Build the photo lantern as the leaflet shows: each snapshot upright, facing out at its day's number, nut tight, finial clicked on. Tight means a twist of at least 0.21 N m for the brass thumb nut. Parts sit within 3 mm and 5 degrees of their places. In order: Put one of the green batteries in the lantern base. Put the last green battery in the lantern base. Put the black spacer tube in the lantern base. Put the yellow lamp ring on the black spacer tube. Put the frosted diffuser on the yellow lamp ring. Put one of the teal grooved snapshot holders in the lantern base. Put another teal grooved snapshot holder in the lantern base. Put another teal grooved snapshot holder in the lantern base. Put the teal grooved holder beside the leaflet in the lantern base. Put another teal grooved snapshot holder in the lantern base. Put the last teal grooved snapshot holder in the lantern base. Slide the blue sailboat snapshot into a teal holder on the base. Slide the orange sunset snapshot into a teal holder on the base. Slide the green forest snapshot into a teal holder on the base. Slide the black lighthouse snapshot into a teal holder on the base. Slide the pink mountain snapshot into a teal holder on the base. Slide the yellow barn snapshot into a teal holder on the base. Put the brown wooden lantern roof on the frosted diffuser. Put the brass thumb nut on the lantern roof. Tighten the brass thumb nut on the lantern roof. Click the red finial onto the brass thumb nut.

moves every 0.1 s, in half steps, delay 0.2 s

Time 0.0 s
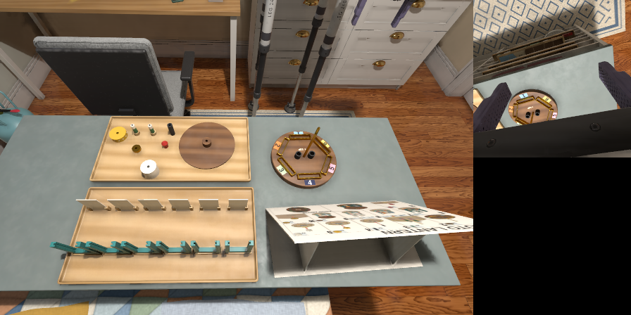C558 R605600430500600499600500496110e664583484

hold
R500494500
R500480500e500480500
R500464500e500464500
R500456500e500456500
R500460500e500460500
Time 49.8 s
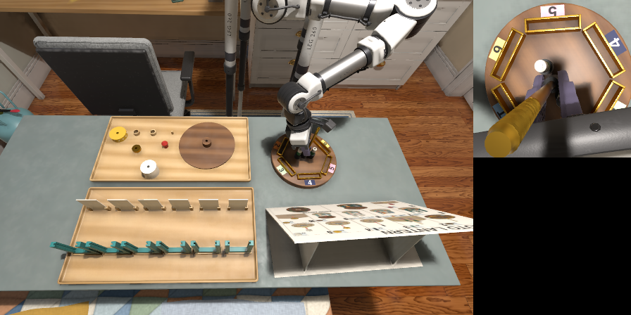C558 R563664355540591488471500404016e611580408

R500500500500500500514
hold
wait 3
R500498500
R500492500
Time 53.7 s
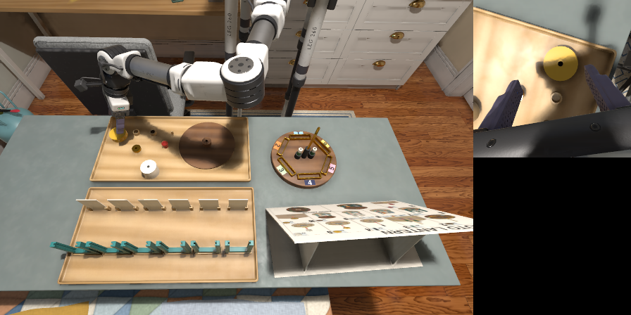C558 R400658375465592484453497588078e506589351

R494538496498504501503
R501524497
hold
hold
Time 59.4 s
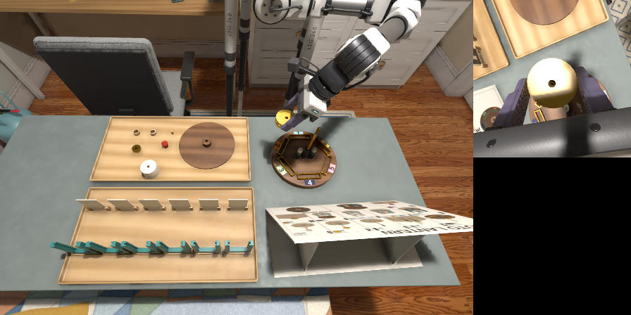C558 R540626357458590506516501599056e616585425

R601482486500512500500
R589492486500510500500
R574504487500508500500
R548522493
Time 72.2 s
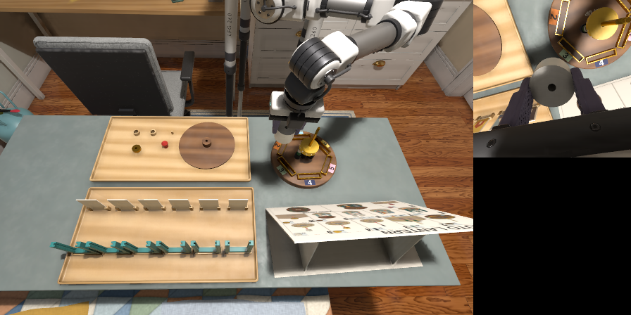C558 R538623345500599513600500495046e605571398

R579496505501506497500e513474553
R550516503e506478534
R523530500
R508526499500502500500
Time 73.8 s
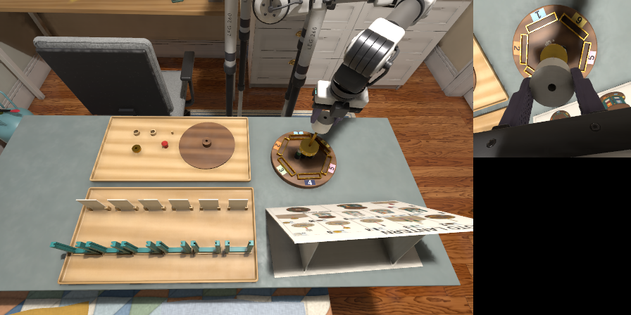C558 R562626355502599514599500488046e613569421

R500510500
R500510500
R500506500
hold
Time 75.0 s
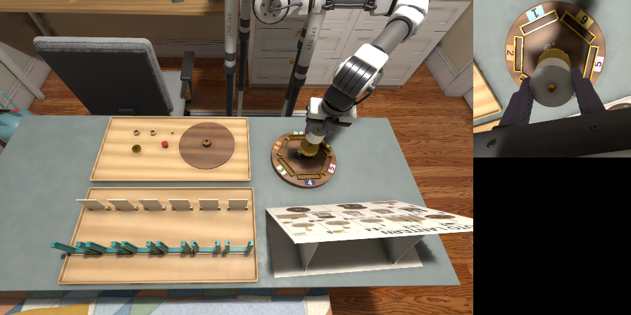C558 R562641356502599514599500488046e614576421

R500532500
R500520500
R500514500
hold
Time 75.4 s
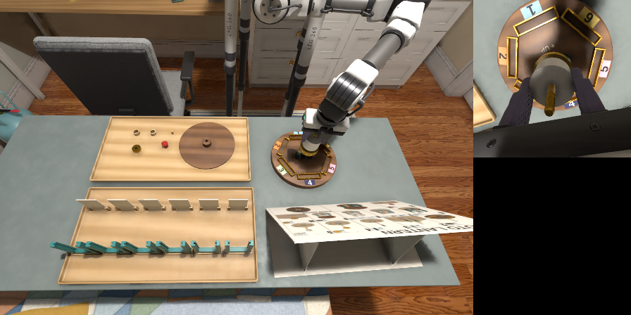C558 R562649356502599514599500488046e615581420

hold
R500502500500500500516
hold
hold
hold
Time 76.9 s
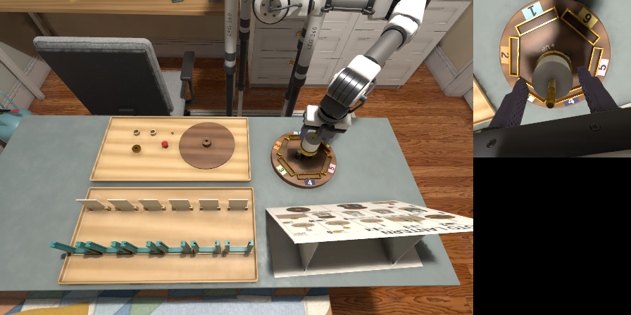C558 R562645356502599514599500488062e615578421

R446424447498468507500
R422454427498462507500
R408486415498460507495
R404504408499458509500
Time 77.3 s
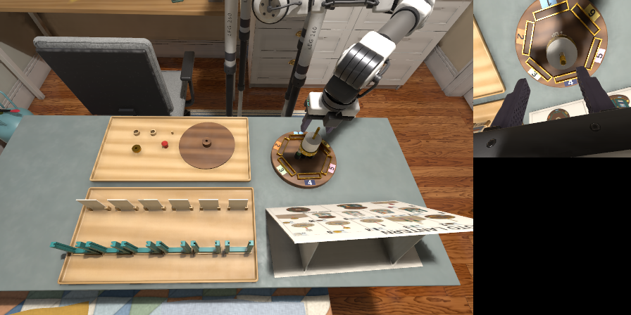C558 R556628350498599513600502502059e612571415

R403510406499458509500e446498401
R402512409501460508500
R399512412501460508496
R398514414501460508500
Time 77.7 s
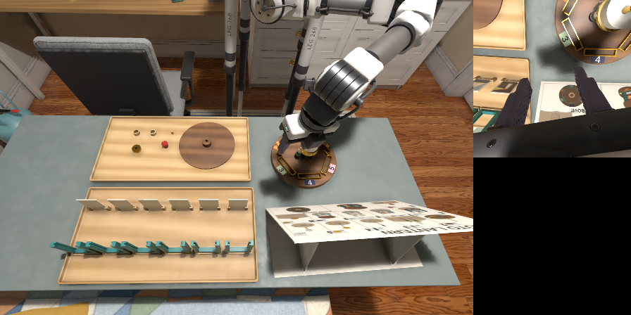C558 R536627331489599510594508532054e602569393

R395514418503458509497
R390514423503458509500
R387512427503460509500
R385512432503460509500
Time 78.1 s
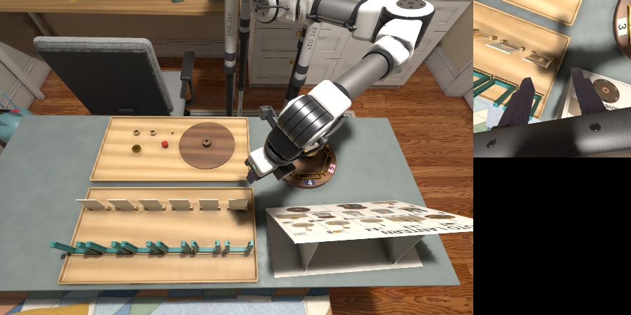C558 R514629313480598508580512558047e588571375

R383512437506460511495
R378514443506460511500
R376514448509460512500
R376514452509460512500
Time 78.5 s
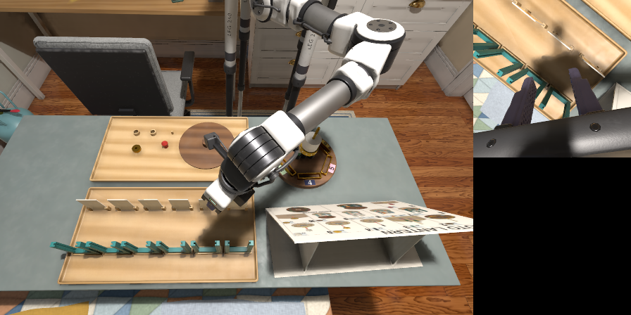C558 R490631298471596505559513580042e570575361

R374512455509462512495
R373512458511462511500
R376512459511462511500
R385512462511464511500
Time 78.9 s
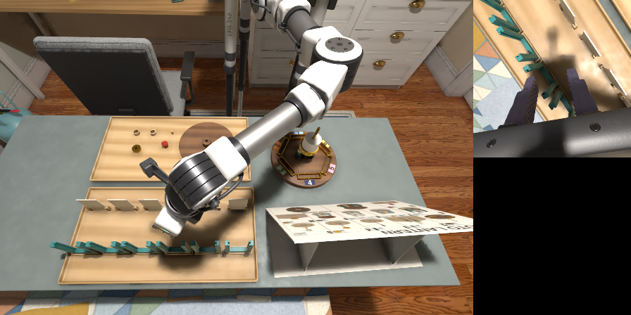C558 R464633288462593503533511594037e549579352

R398514466510468509497
R417526471510472509500
R438542478507478508500
R469552486504486505500
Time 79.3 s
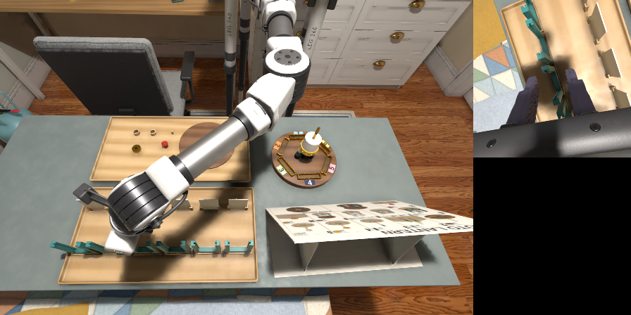C558 R439635280455589501507503600034e524583349

R492548495
R501530497
R502514499
hold
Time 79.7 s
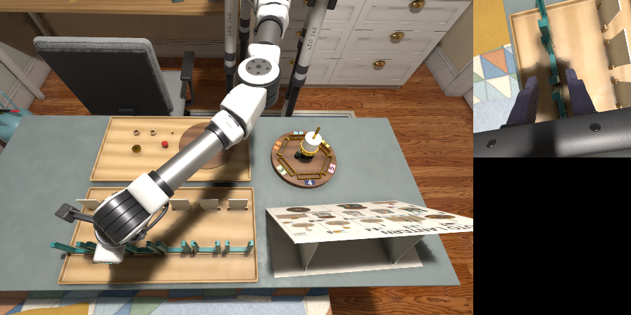C558 R431644277451587499496499600034e514589350

hold
hold
R495520498
R490538497500502500500
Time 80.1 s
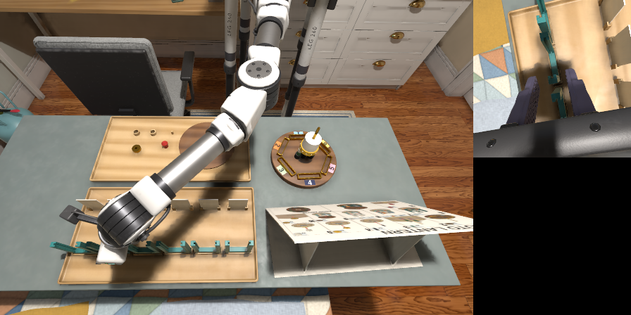C558 R431646277451587499497499600034e514590350

R491546499
R496538501
R500522500
hold
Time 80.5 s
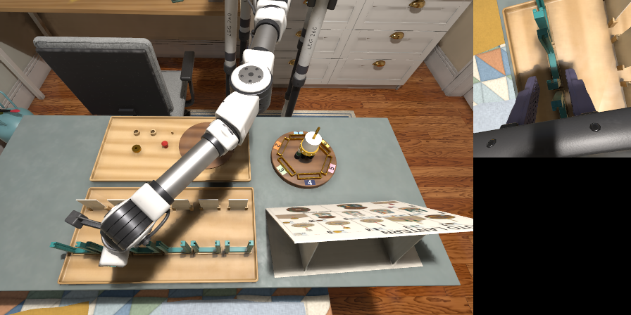C558 R429654277451587500497499600034e511594350

hold
R500500500500502500466
hold
hold
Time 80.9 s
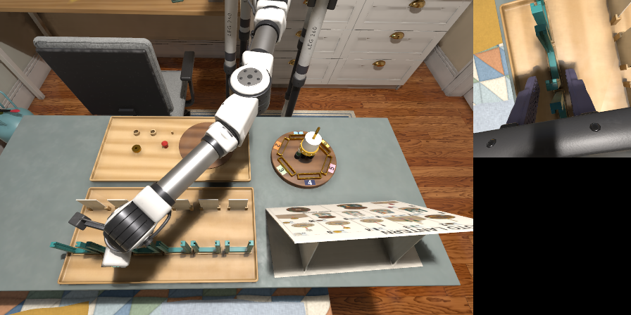C558 R429655277451587499498499600034e510595351

hold
hold
hold
hold
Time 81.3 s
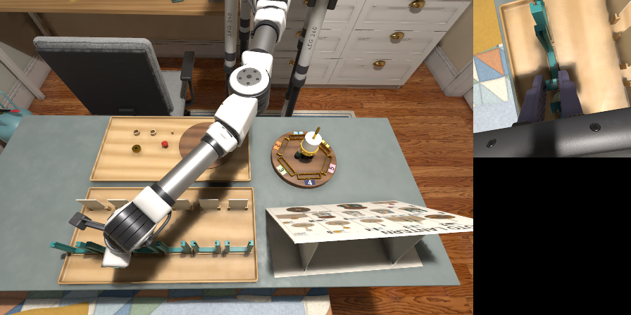C558 R429655277451587500498499600012e510595351

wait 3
R500492500
R500482500
R500474500
R500466500
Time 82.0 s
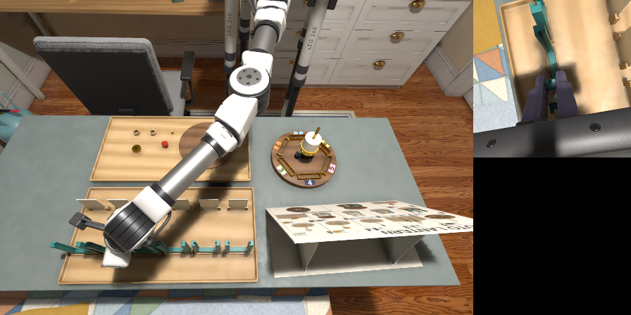C558 R429655277451587500498499600011e510595351

R500444500
R500420500
R500398500
R500384500
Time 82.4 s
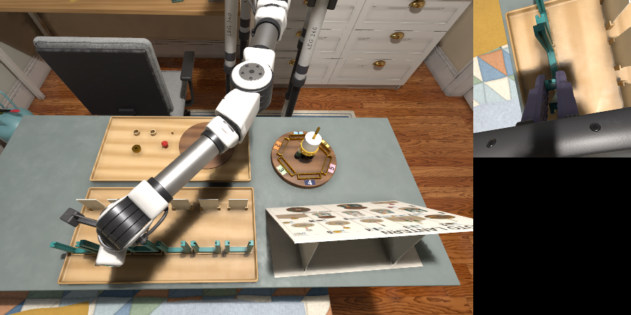C558 R429647277451587500498499600011e511591350

R503376501
R508376505500504500500
R535392519500514500500
R565418536500522500500
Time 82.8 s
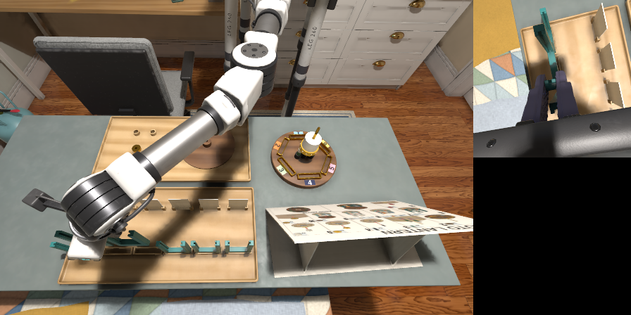C558 R430623277451587500498499600011e510579351

R595460548500526500500e626474496
R608498556502526499500e639490501
R614522560503526501500e639506508
R612528561503528501500
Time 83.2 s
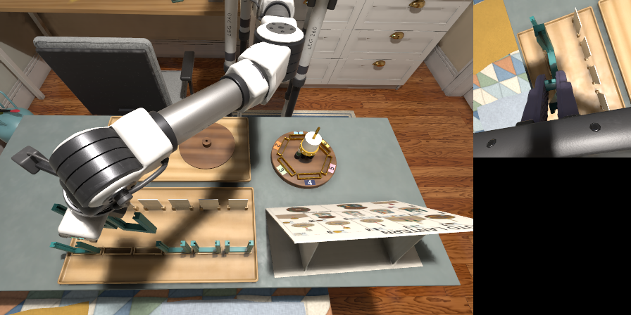C558 R442606284452588505511500599011e525570351

R614530560503528501500
R614532560502528499500
R614532560502526499500
R614530560502526499500
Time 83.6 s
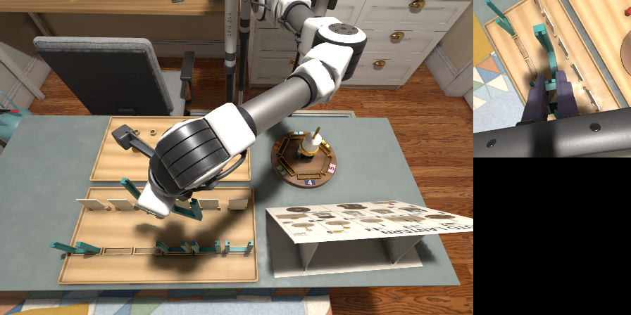C558 R465611296454587515530500595011e553572354

R615530562502528499500
R614530560502528499500
R614530560503526501500
R616530559503526501500e577520559
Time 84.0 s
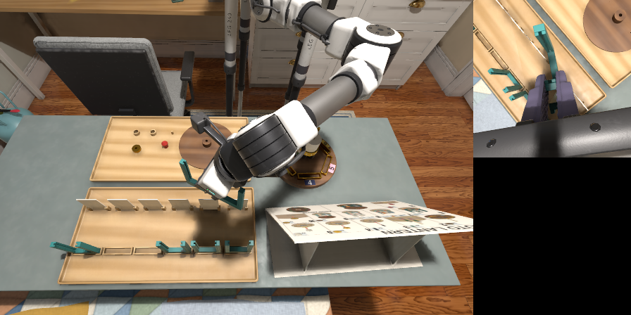C558 R489617309458588523547500588011e573577363

R616530559502526499500e568516558
R614530560502528499500e563514560
R613530558502528499500
R611530557502526499500
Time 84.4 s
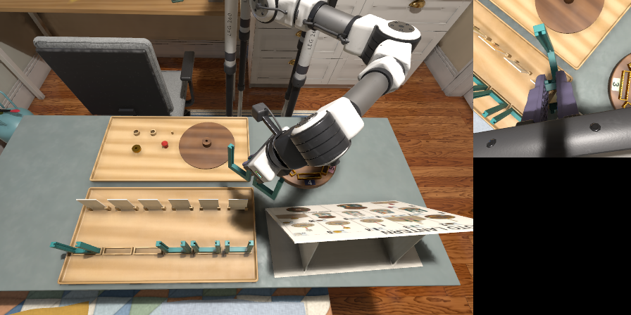C558 R513623321463588531563499578011e590581375

R603528553500524500500
R593526549500522500500e539484558
R577534540502520499500e528478545
R558542530502516499500
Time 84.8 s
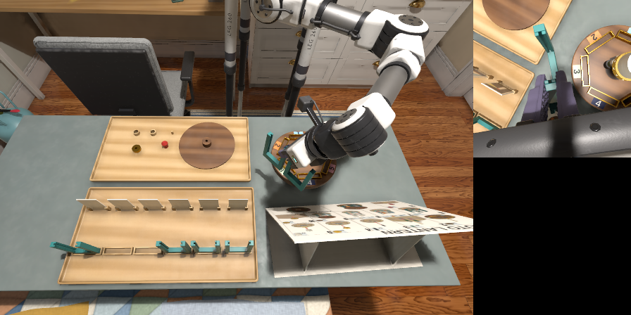C558 R536629333470588537576499565011e601584388

R532548516500510500500
R513544506
R503528501
R500512500
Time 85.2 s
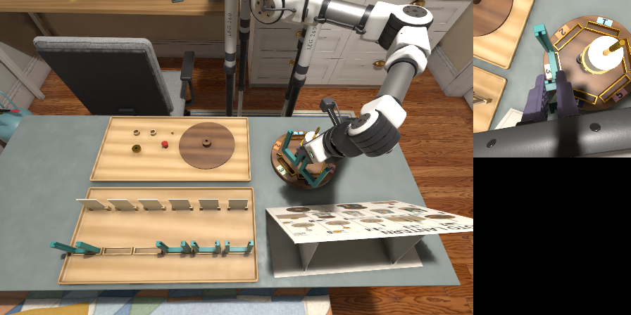C558 R549637339474587541583498556011e606584396

hold
hold
hold
hold
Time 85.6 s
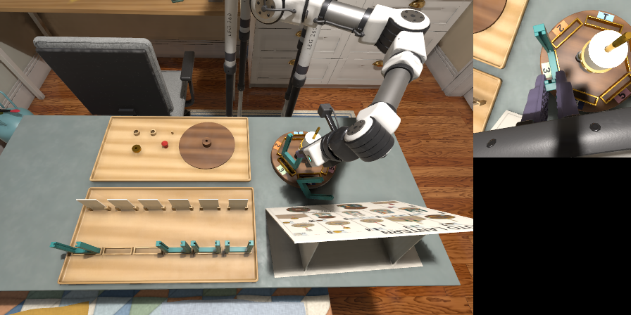C558 R549641339475588541583498555011e606586396

hold
hold
hold
hold
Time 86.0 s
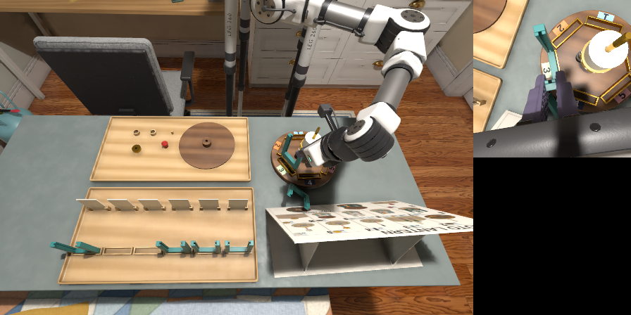C558 R549641339475588541583498555011e606586396

hold
hold
R500516500
R500530500
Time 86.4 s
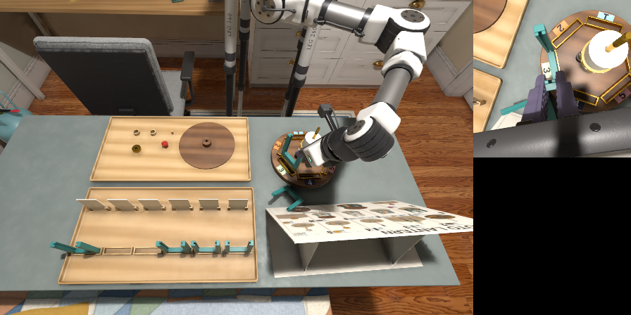C558 R549641339475588541583498555011e606586396

R499532498
R499524498
R500516500
R501510502
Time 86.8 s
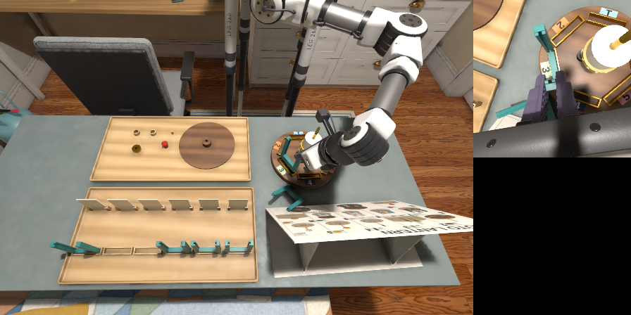C558 R549646339474587541583498555011e606588395

R500508500
R500510500
R500508500
hold
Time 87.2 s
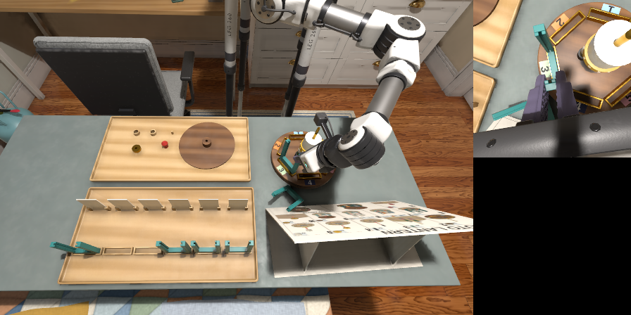C558 R549648339475588541583498555011e606590395

hold
R500502500
R500508500
R500512500
R500512500
